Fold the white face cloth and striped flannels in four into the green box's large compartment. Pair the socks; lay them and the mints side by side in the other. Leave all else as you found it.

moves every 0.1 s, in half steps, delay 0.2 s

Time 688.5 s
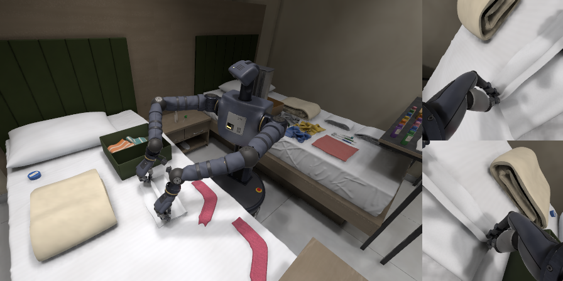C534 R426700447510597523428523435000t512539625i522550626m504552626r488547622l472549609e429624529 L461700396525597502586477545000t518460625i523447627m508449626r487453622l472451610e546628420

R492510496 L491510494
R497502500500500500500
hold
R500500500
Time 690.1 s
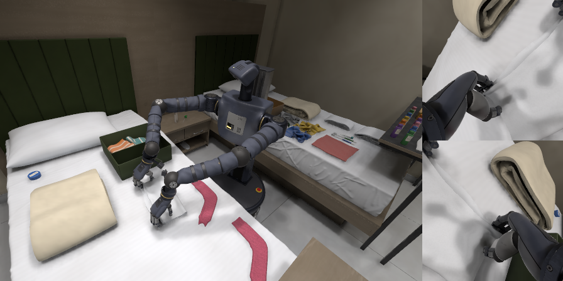C534 R423703446512596525428525435040t516519624i521574625m504574625r487574622l472576609e429626527 L458703394528596502585474545040t515481624i521426626m504426625r487427621l473424609e540633426

R494498495490500510500 L492498496494500512500
R493498493490500510500 L493498493495500513500
R493500493491500509500 L493498493496500512500
R492500496491500509500 L494500492495500511500
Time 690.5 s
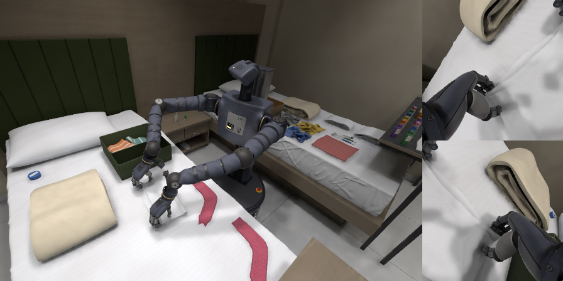C534 R422703444506598518427517434039t516520624i521574625m504574625r487574622l472576609e429626529 L456703392520598499587483546038t515480624i521426625m504427625r487426622l473424609e543632423

R492500496490500510500e498496504 L493500493494500512500
R494498495490500510500 L494498495494500512500
R493498493491500509500 L494498495495500513500
R493498493491500509500 L494500492495500513500
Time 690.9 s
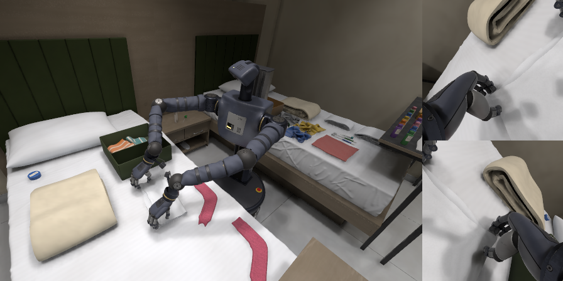C534 R420703443499599511426507433039t516520624i521574625m504574625r487574622l472576609e428626530 L454703391511599495588493547038t515480624i521426625m504427625r487426622l473424609e546632421

R494500495491500511500 L493500493495500511500
R494498495489500512500 L494498492494498512500
R494496495489500512500 L494494495492500516500
R494494495488500514500 L494492495491500519500
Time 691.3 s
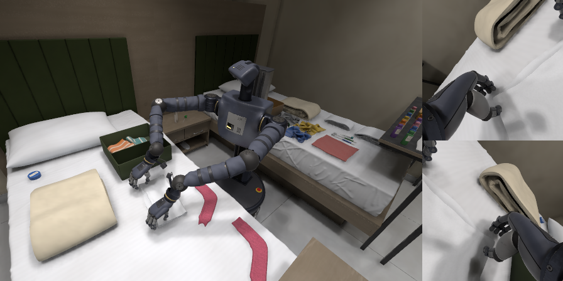C534 R418702441492600505426497433039t516520624i521574625m504574625r487574622l472576609e428626531 L452703389502600491588502547038t515480624i521426625m504427625r487426622l473424609e549632419

R494494495488500514500 L494494495492500516500
R492494496488500514500 L495496493492500516500
R494492495488500514500 L495494496492500516500
R495482496491500509500 L498482497495500511500
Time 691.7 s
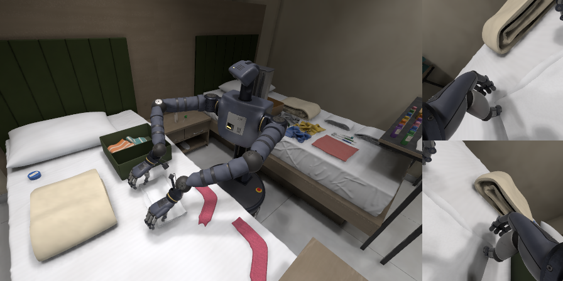C534 R416701440483599497427485434039t516520624i521573625m504574625r487574622l472576609e428628532 L451702387491599485587515547038t515480624i521426625m504427625r487426622l473424609e552631417

R499470498495500503500e498482504 L496470498497500507500
R499464498497500502500 L496464498e505478497
R499464498 L499464498498500501500e500474497
R499464498500500503500 L499464498500500503500e507478495
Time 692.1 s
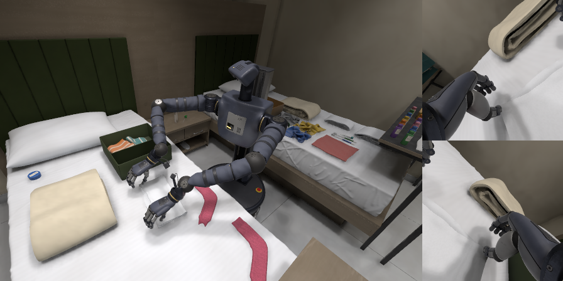C534 R415697438476596489428475435039t516520624i521573625m504574625r487574622l472576609e427627534 L449698386482596481585525546038t515480624i521426625m504427625r487426622l473424609e555631415

R501466502 L503466500e510480493
R509466516502496496500e501492504 L518464505502504496500e521470488
R516464533504494492500e493480542 L535462512504508492500e532460483
R521464544507492490500e491478550 L545464515507508490500
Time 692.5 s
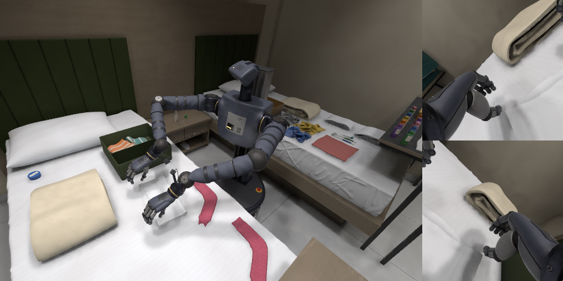C534 R415690438474596488429473435039t516520624i521573625m504574625r487574622l472576609e427623535 L449690386480596480585527546038t515480624i521426625m504427625r487426622l473424609e556626414

R523462543507490490500e495474548 L546464517507508490500
R522466541507492490500e496476547 L545466515507508490500
R523468543509492489500e498480546 L545466515509510489500
R523464543508492487500e500480544 L543464516509510489500
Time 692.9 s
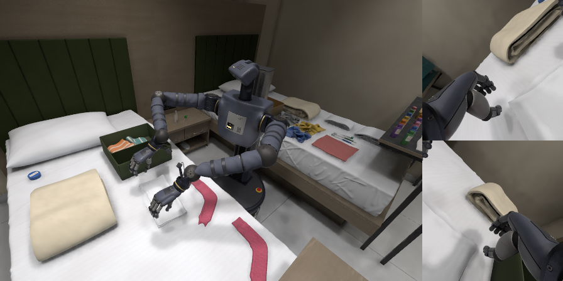C534 R419682446481598491431480430039t516520624i521573625m504574625r487574622l472576609e426619544 L458682389486598485589520541038t515480624i521426625m504427625r487426622l473424609e564617410

R522468538507492490500 L540468516507508490500
R513480522505494494500 L526478509504504492500
hold
hold
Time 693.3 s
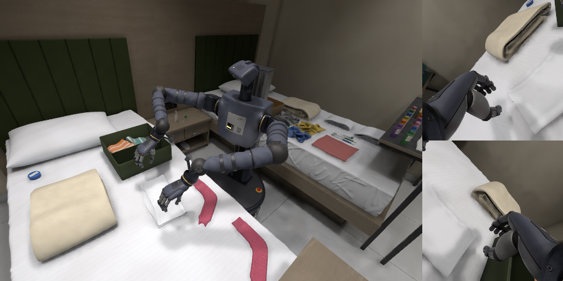C534 R424675456489599496434490425039t516520624i521573625m504574625r487574622l472576609e425615554 L468675393492599491593510536038t515480624i521427625m504427625r487426622l473424609e572611408

hold
R509502491499488498500t499496500i500505500m500505500r500505500l500505500 L530492494501504502500
R516506484500476497500t499493500i500508500m500508500r500508500l501506500 L561484486502506503500
R519506479500472497500l501506500 L573480482502506503500
